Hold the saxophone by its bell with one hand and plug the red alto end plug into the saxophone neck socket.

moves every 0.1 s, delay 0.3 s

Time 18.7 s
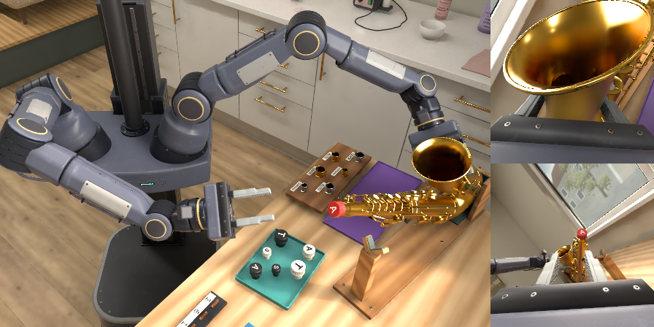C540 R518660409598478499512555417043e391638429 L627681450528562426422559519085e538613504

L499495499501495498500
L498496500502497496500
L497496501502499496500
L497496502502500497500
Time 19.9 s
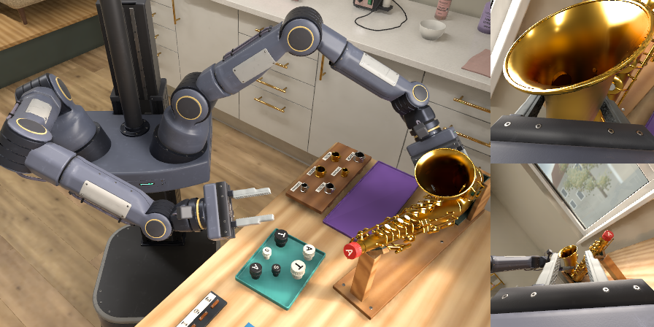C540 R518660409598478499512555417043e391638429 L629684448542563435426565515085e535610501

L499501501500499499514
hold
hold
hold
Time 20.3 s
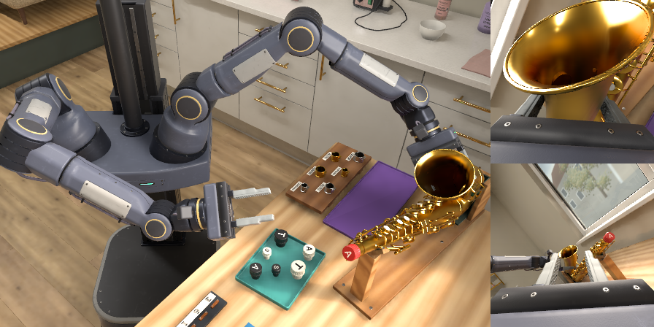C540 R518660409598478499512555417043e391639429 L629684448542564435426565516085e536610501

L498503502
hold
L497498504
L494493507
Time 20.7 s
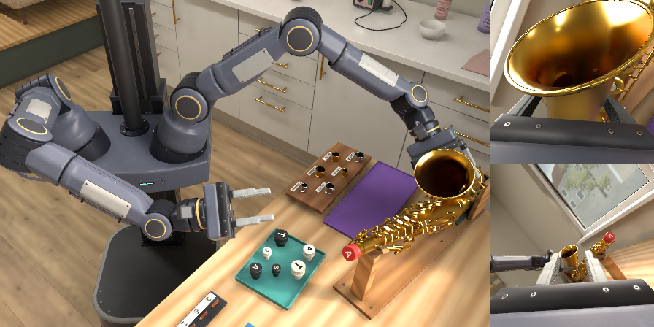C540 R518660409598478499512555417043e392639429 L629684448543563436426566515099e536610500

L490485514
L485477522
L481472528
L479470530
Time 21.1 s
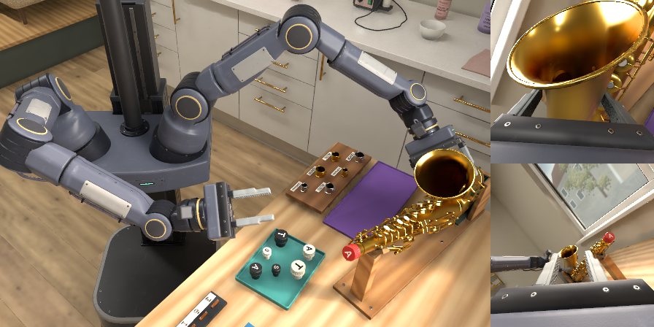C540 R518660409598478499512555417043e392639429 L628683449543563436426566515099e535609501

L480472529
L483476525
L487482519
L491488512
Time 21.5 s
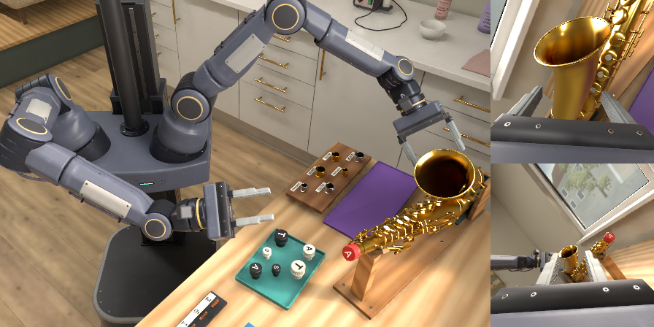C540 R517660409598478499512555417043e392639429 L620671461544563436427566515099e526599506

L495492507
hold
L499498502
hold
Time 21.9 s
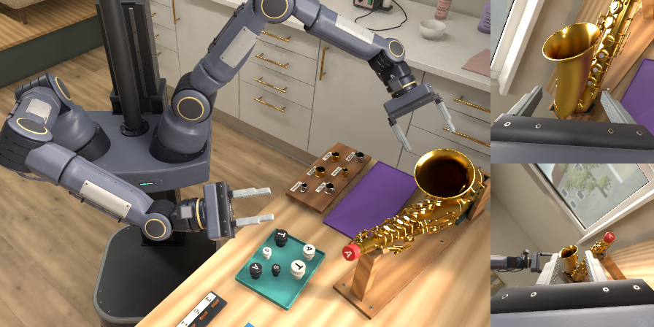C540 R517660409598478499512555417043e392639429 L615665467543563436426566515099e520593508

hold
hold
hold
hold
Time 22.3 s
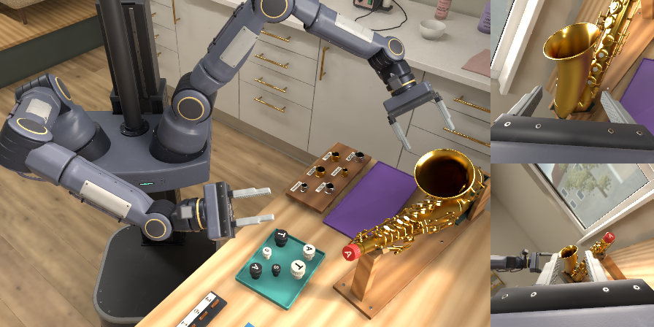C540 R518660409598478499512555417043e392639429 L615665468543563436426566515099e519593509

hold
hold
hold
hold
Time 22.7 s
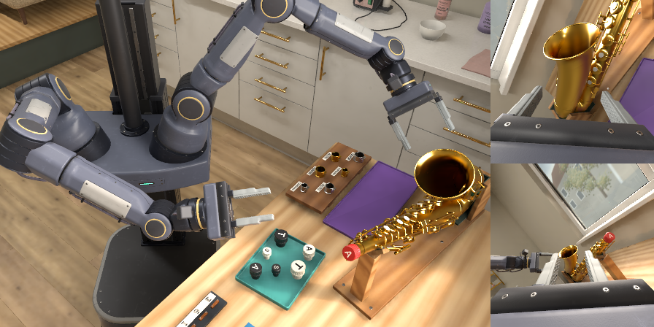C540 R517660409598478499512555417043e392639429 L615665468543563436426566515099e519593508

done
